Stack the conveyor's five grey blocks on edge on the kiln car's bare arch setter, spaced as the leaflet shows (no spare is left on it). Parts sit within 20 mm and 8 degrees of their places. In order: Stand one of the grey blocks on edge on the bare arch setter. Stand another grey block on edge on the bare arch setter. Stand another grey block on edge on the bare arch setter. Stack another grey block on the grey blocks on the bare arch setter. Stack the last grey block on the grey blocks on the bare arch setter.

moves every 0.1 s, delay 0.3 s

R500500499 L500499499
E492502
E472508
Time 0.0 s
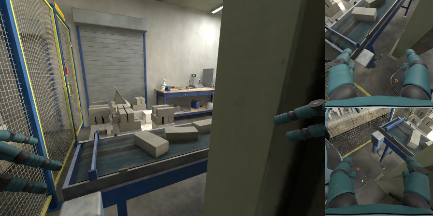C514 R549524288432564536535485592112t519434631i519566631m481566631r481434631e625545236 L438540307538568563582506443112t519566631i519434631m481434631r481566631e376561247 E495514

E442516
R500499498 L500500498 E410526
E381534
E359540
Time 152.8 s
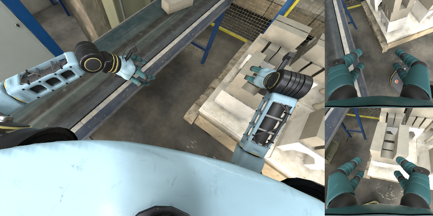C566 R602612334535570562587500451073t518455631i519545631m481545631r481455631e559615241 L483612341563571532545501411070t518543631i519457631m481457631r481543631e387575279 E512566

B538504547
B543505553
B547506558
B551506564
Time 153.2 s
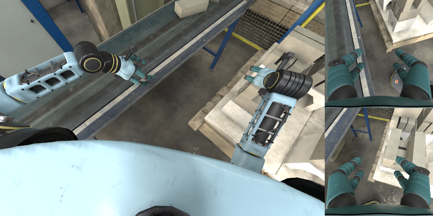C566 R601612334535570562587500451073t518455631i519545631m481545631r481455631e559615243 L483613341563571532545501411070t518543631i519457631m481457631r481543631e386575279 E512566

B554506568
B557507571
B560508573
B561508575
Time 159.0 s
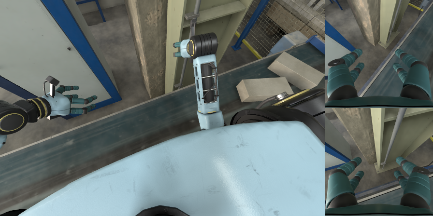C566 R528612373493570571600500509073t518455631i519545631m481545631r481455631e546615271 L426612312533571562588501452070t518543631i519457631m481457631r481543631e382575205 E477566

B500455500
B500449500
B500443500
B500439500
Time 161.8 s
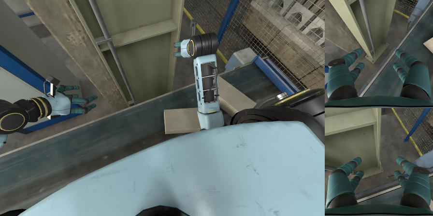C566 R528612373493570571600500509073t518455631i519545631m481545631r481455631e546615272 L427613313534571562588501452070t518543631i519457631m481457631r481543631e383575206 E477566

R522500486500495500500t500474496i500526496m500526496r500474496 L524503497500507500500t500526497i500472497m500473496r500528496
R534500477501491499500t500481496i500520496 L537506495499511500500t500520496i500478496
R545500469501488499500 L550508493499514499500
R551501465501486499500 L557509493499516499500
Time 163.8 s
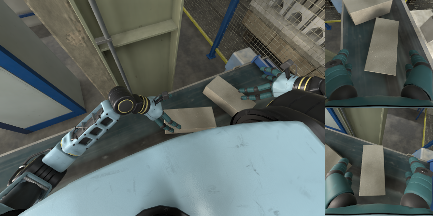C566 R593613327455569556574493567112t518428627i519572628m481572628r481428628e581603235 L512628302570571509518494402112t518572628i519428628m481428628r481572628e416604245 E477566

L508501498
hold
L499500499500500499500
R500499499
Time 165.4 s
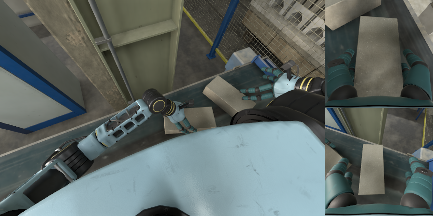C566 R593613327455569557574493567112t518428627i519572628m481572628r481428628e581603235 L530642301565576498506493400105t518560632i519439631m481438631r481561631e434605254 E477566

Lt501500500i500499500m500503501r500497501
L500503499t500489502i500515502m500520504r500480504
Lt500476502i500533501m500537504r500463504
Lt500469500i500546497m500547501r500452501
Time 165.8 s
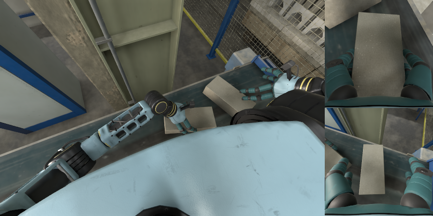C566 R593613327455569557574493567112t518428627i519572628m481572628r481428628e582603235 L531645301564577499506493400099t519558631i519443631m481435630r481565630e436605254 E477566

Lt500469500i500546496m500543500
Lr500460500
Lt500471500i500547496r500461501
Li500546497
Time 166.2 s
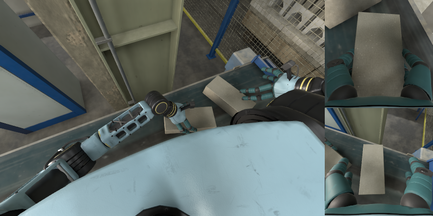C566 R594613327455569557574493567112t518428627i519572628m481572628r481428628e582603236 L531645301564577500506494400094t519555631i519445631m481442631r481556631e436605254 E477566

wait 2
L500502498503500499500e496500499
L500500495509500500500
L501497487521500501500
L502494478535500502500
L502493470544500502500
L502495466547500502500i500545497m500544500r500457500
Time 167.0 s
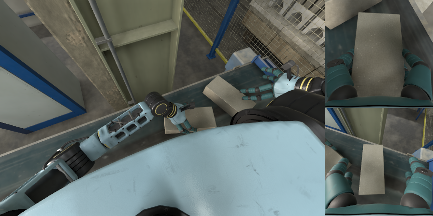C566 R594613327455569556574493567112t518428627i519572628m481572628r481428628e582603235 L531645300564577501506497400094t519555631i519445631m481442631r481556631e435605254 E477566

L503499464546500502500
L503502464545499502500
L502505463543499502500e500513431
L502506464540499502500e504508433
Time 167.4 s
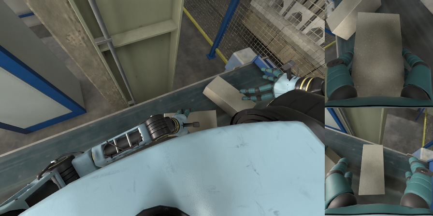C566 R593613327455569556574493567112t518428627i519572628m481572628r481428628e582603235 L532642295562573529506533406094t520554631i519444631m481442631r481555631e428609243 E477566

L502506470530500501500
L502504477518500500500
L501501484507500499500
L501500489501500499500
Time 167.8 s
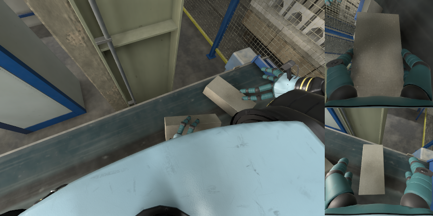C566 R593613327455569556574493567112t518428627i519572628m481572628r481428628e582603235 L532641285560549564504578437094t519553631i519443631m481441630r481554632e428614221 E477566

hold
hold
hold
L501498491t500486501i500524502m500523503r500481502
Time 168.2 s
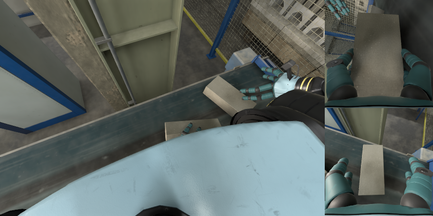C566 R593613327455569556574493567112t518428627i519572628m481572628r481428628e582603235 L533642279559532574503591458094t519553631i519443631m481441630r481552632e429614212 E477566

L501497488t500501500i500501500m500501500r500499500
L501494481t500502500i500498500m500498500r500502500
L501492477t500504500i500497500m500497500r500505500
L500489476497500499500t500508500i500494500m500495501r500508500
L499488483493500499500i500496500r500508500
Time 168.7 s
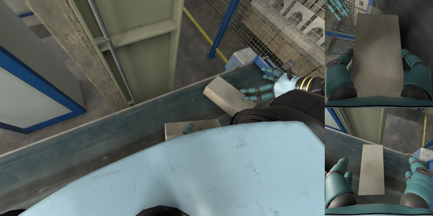C566 R593613327455569556574493567112t518428627i519572628m481572628r481428628e582603234 L533642278559533574503590457097t519554631i519441631m481438629r481553631e429614211 E477566

L498487496482500498500i500499501m500501502r500504501
L497485507473501497500m500504501e495501526
L497487510474501497500r500498501
L498490507480502498500i500501500
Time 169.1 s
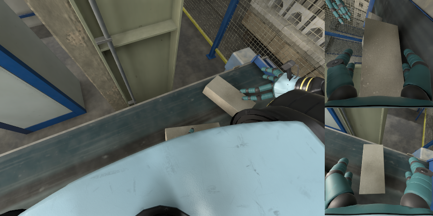C566 R593612327455569557574493567112t518428627i519572628m481572628r481428628e582603236 L533638272560536572504588453110t519562631i519436631m481433630r481565630e428613209 E477566

L498495503489501499500r500498500
L499497501
hold
hold
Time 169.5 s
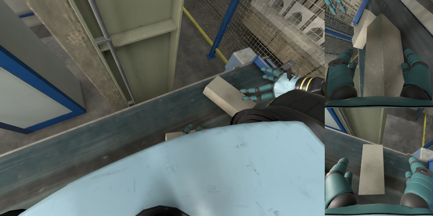C566 R593613327455569557574493567112t518428627i519572628m481572628r481428628e582603235 L533635274562553558506571429109t519563631i519437631m481437631r481563632e427614216 E477566

hold
hold
hold
L498500500
L497500500
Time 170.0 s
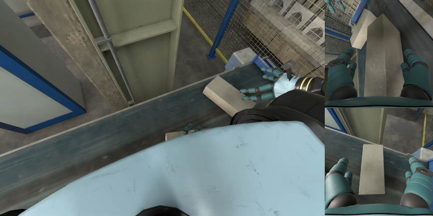C566 R593613327455569557574493567112t518428627i519572628m481572628r481428628e582603235 L533634274562554557506569428109t519563631i519438631m481437631r481562631e427614218 E477566

hold
hold
hold
L498503502485500498500t500495500i500505500m500505500r500496500
L498505504471499496500
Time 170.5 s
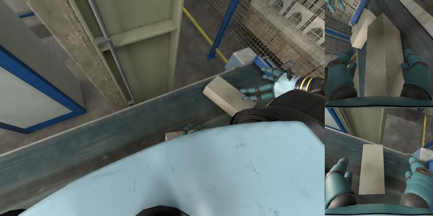C566 R593613327455569557574493567112t518428627i519572628m481572628r481428628e582603235 L532634275562554557506569428109t519563631i519438631m481437631r481562631e426614218 E477566

L498506505463499495500t500495500m500505500r500496500
L498506505462499495500t500495500i500504500m500505500r500496500e506498530
L498506505463499495500t500495500i500504500m500505500r500496500
L498504505465499495500t500495500i500504500m500505500r500496500
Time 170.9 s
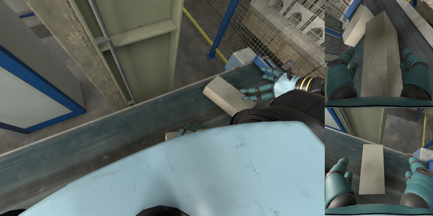C566 R593613327455569557574493567112t518428627i519572628m481572628r481428628e582603236 L532636275563563545508552415100t519558631i519442631m481442631r481559631e427614221 E477566

L498503503474500496500t500495500i500504500m500505500r500496500
L498501502484500498500t500495500i500504500m500505500r500496500
L499500501493500499500t500495500i500504500m500505500r500496500
L499500500t500495500i500504500m500505500r500496500
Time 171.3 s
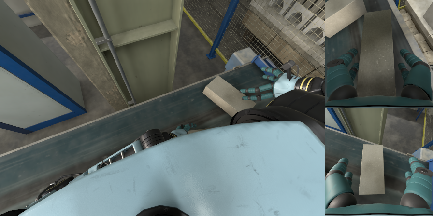C566 R593613327455569557574493567112t518428627i519572628m481572628r481428628e582603235 L531638276566572519511515402091t519553631i519446631m481447631r481555631e429613230 E477566

Lt500495500i500504500m500505500r500496500
Lt500495500i500504500m500505500r500496500
Lt500495500i500504500m500505500r500496500
Lt500495500i500504500m500505500r500496500
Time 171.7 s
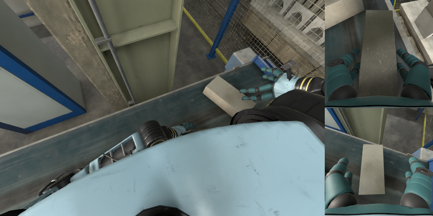C566 R593613327455569557574493567112t518428627i519572628m481572628r481428628e582603235 L531639277568573508511500401079t519546631i519450631m481453631r481550631e430613233 E477566

Lt500495500i500504500m500505500r500496500
Lt500495500i500504500m500505500r500496500
Lt499500500i500504500m500505500r500496500
Lt500501500i500505500m500501500r500496500
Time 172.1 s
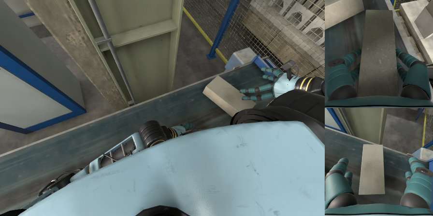C566 R593613327455569557574493567112t518428627i519572628m481572628r481428628e582603235 L531639277568573508511500401070t519540631i519454631m481458631r481546631e430613233 E477566

Lr500496500
Li500505500r500496500
Li500500499r500495500
Li500499500
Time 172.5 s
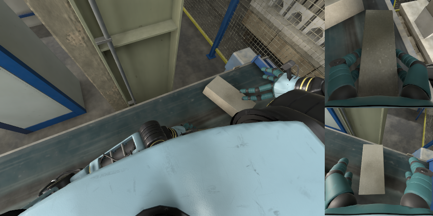C566 R593613327455569557574493567112t518428627i519572628m481572628r481428628e582603235 L531639277568573508511500401064t518539631i519459631m481460631r481542631e430613233 E477566

Lt500495500i500508500m500508500r500493500
Lt500484498i500524496m500524496r500477496
Lt500475494i500538489m500538489r500463489
Lt500473493i500541487m500541487r500459486
L499498499
L499496499
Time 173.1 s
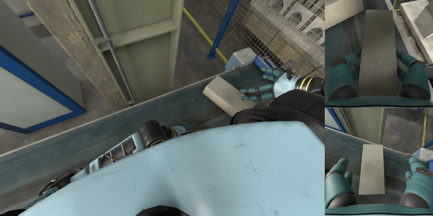C566 R593613327455569557574493567112t518428627i519572628m481572628r481428628e582603235 L531639277568573508511500401058t519537631i519462631m481462631r481537631e430613233 E477566

L498490501r500461487
L497482504
L494470512
L490456521500500499500
L486447528
L480437530
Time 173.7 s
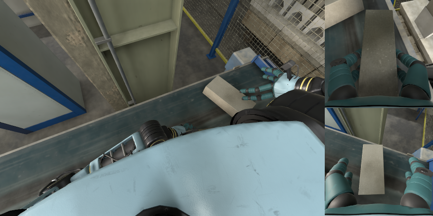C566 R593613327455569557574493567112t518428627i519572628m481572628r481428628e581603235 L531638277567574508511500401058t518537631i519462631m481462631r481537631e430613233 E477566

L476450527501498498500
L468459521501496498500
L455475511501494498500
L443479503502491498500
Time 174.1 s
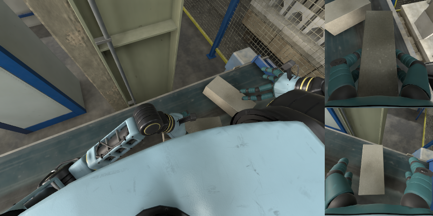C566 R593613327455569556574493567112t518428627i519572628m481572628r481428628e581603234 L527625286566575507512499401058t518536631i519462631m481462631r481536631e431610241 E477566

L435486497502490499500
L433489495501489499500
L433491495501489500500
L434491495501489500500
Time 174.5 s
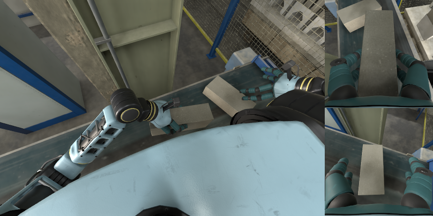C566 R593613327455569556574493567112t518428627i519572628m481572628r481428628e581603234 L512616292567574512518499402058t518536631i519462631m481462631r481536631e422608240 E477566

L434491495501489500500
L430482493501489499500
L430482493501489500500
L430485493501489500500
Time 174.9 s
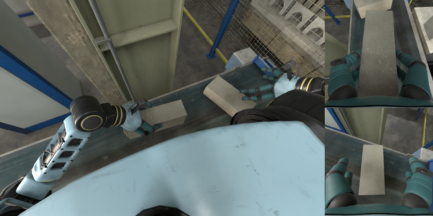C566 R594613327455569556574493567112t518428627i519572628m481572628r481428628e582603234 L489615291564574521532499405058t518536631i519462631m481462631r481536631e408605226 E477566

L433491494501489500500e471459457
L436500496501489500500e475455458
L436499497501488500500
L433489495501488501500
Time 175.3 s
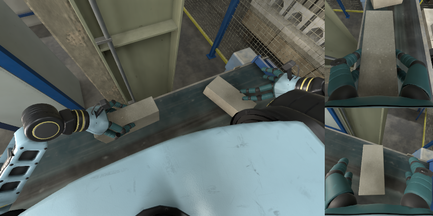C566 R594613327455569556574493567112t518428627i519572628m481572628r481428628e582603235 L465613290561574529544499410058t518536631i519462631m481462631r481536631e395594210 E477566

L432483494501488501500e492461469
L434485494501489501500e502479474
L441491495501490500500e509497480
L450499497501491500500
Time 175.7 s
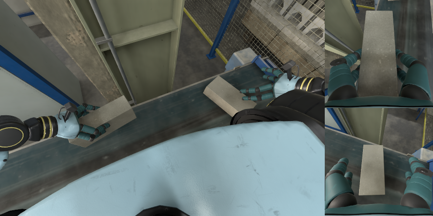C566 R594613327455569556574493567112t518428627i519572628m481572628r481428628e583603234 L442614289557573538557499418058t518536631i519462631m481462631r481536631e387578195 E477566

L466499498
L478488497500496501500
L490483497
L496484497
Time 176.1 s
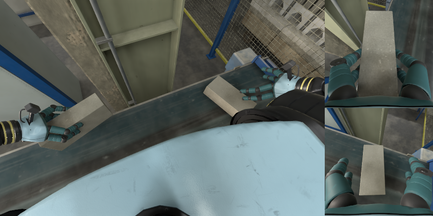C566 R594612327455569557574492567112t518428627i519572628m481572628r481428628e583603235 L420613289552573545566499425058t518536631i519462631m481462631r481536631e390574187 E477566

hold
hold
hold
R501503498
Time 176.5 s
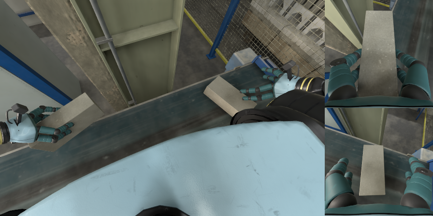C566 R594612327455569556574492567112t518428627i519572628m481572628r481428628e583603235 L414613288549574546569499427058t518536631i519462631m481462631r481536631e390574186 E477566

R500509497
R498521496
R496532495499499501500
R494537494
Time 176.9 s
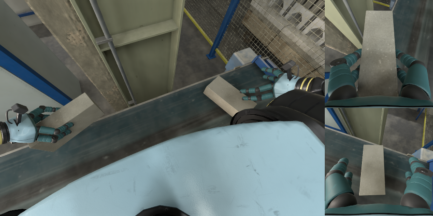C566 R594613327456570556574492567112t518428627i519572628m481572628r481428628e583603234 L414613288549574546569499428058t518536631i519462631m481462631r481536631e390574186 E477566

R494536494
R496528495
R498517496
R501508497
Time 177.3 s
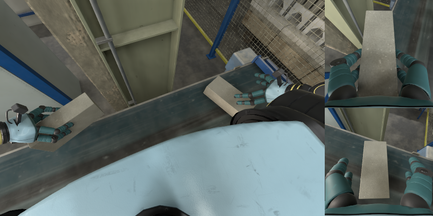C566 R592620326455569556573493568112t518428627i519572628m481572628r481428628e578604232 L414613288549574546569499428058t518536631i519462631m481462631r481536631e390574186 E477566

R502503498
hold
hold
hold
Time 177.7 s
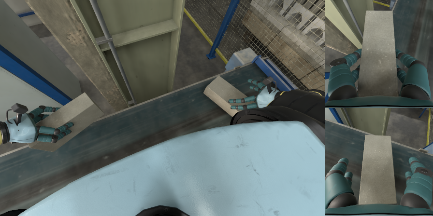C566 R590630325455570556573493568112t518428627i519572628m481572628r481428628e575605231 L414613288549574546569499428058t518536631i519462631m481462631r481536631e390574186 E477566

hold
hold
R504500498
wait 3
R501504501499500499500t501504502i500495502m500496502r500504502
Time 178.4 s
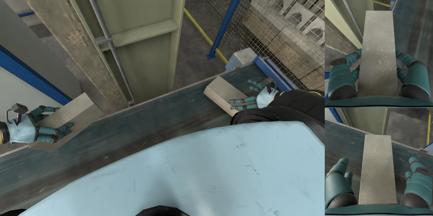C566 R590630325455570555573493568112t518428627i519572628m481572628r481428628e575605231 L414613288549574546569499428058t518536631i519462631m481462631r481536631e390574186 E477566

R498510504498500498500i500495503
R494520509496501496500t500504502m500496502r500504502
R491528512495501494500t500503502i500497502m500497502r500503502
R491532511496501495500t500503502i500495501m500497502r500503502
R494531508497500497500t500503501i500495500m500497501r500503501
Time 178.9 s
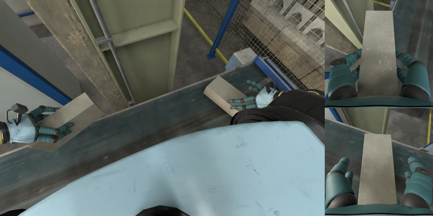C566 R590631325455571555573493568112t519430628i519570629m481570628r481430628e575605231 L414613288549574546569499428058t518536631i519462631m481462631r481536631e390574186 E477566

R497523504499500499500t500504501i500495500m500496501r500504501
R499516502t500505500i500495500m500494500r500501500
Rt500505500i500495500m500499500r500502501
Rt500504500i500495500
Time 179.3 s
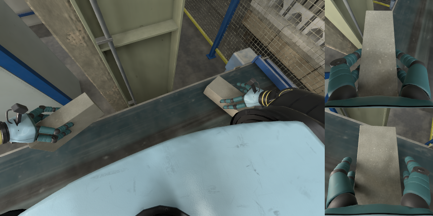C566 R586642330460576551573493568112t519434631i519563631m481566631r481434631e574607234 L414613288549574546569499428058t518536631i519462631m481462631r481536631e390574186 E477566

Rt500504500i500501500
Rt500504500i500501500r500498499
Rt500504499
Rt500503501i500492502m500490504r500505503
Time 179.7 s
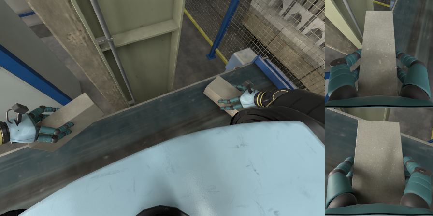C566 R586645331461577550573493568102t519441631i519559631m481566630r481432629e574607235 L414613288549574546569499428058t518536631i519462631m481462631r481536631e391574187 E477566

Rt500505501i500489502m500487504r500512504
Rr500513505
Rt500506501
Rt500507502i500489502m500488504
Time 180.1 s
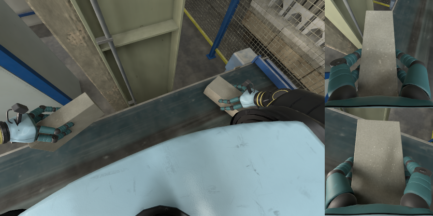C566 R586646331461577550573493568099t519443631i519559631m481566630r481429628e573607235 L414613288549574546569499428058t518536631i519462631m481462631r481536631e391574186 E477566

Rt500508502i500488502m500488504r500510504
Rt500509502i500486502m500486504r500512505
R503500500501500501500t500510502i500485502m500484504r500513505
R502496500501500502500t500511502i500483502m500483504r500514505
R500489498499500504500t500512502i500481502m500482504r500515505
R496483494498500506500t500514502i500480502m500481504r500515505
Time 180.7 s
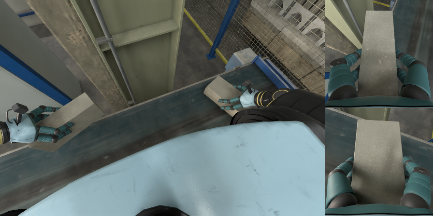C566 R586646331461577550573494568096t519444632i519557632m481563631r481434630e574607235 L414613288549574546569499428058t518536631i519462631m481462631r481536631e391574186 E477566

R488482486497500507500t500515502i500478502m500481504r500514504
R479485477496500508500t500515501i500476502m500479504r500513503
R471490470494500508500t500514501i500473502m500476504
R468495468493499508500t500506500m500472504r500515502
